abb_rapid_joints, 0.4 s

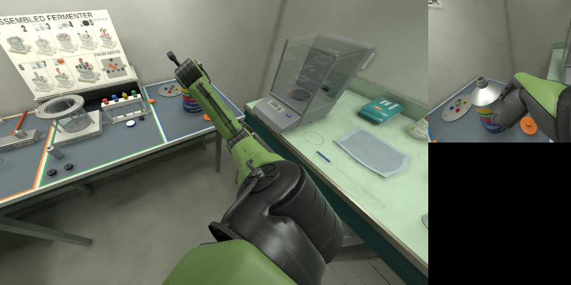R joints 37 40 106 -101 97, 594 -469 186, 70 -4 -71, -6 -100 0, 19, tips 16 23 124, 15 68 125, 6 45 63, -10 42 56. Torso joints 625. Base. Camera 101 -60 517, 43 -50 -75, -76 -65 0
MoveAbsJ [36.9,39.5,105.6,-101.3,97.0], vmax, fine, tool0;
g_MoveTo 18.6;
Set_thumb [15.6,22.9,124.3];
Set_index [15.5,68.1,125.3];
Set_middle [6.4,44.9,63.4];
Set_ring [-10.0,42.3,55.7];
Set_torso [624.7];
Set_base [0.0,0.0,0.0];

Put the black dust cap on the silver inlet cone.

MoveAbsJ [54.4,38.5,87.3,-95.4,85.0], vmax, fine, tool0;
g_MoveTo 3.6;
Set_thumb [17.1,38.0,120.8];
Set_index [16.9,54.1,121.8];
Set_middle [6.3,44.9,62.4];
Set_ring [-10.0,43.3,55.7];
